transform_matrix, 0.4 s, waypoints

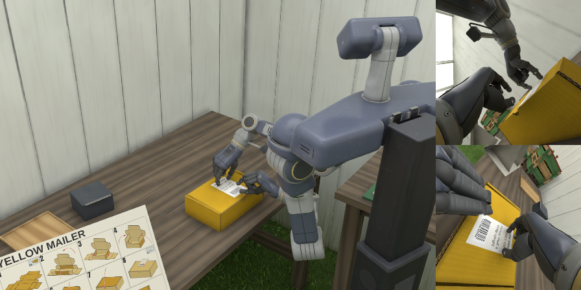R 550 112 894, 14 5 -99, -14 99 3, 24, tips 8 20 124, 15 75 125, 6 43 74, -10 40 66, -21 39 60. L 456 99 916, 57 71 -42, -48 -13 -87, 5, tips 14 -32 124, 15 -61 126, 6 -44 74, -10 -40 66, -22 -39 60. Base. Camera -716 907 1904, 74 -45 -50, -52 -86 0
right matrix: -0.980 -0.144 0.140 0.550 -0.138 0.989 0.049 0.112 -0.145 0.028 -0.989 0.894; gripper: 0.024; thumb: 0.008 0.020 0.124; index: 0.015 0.075 0.125; middle: 0.006 0.043 0.074; ring: -0.010 0.040 0.066; little: -0.021 0.039 0.060
left matrix: 0.668 -0.478 0.570 0.456 -0.696 -0.133 0.705 0.099 -0.262 -0.868 -0.422 0.916; gripper: 0.005; thumb: 0.014 -0.032 0.124; index: 0.015 -0.061 0.126; middle: 0.006 -0.044 0.074; ring: -0.010 -0.040 0.066; little: -0.022 -0.039 0.060
base: 0.000 0.000 0.000

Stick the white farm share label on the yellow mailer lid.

right matrix: -0.981 -0.142 0.134 0.551 -0.139 0.990 0.034 0.112 -0.137 0.015 -0.990 0.886; gripper: 0.029; thumb: 0.014 0.016 0.125; index: 0.014 0.077 0.126
left matrix: 0.541 -0.656 0.526 0.447 -0.804 -0.220 0.552 0.183 -0.247 -0.722 -0.646 0.917; little: -0.021 -0.039 0.059
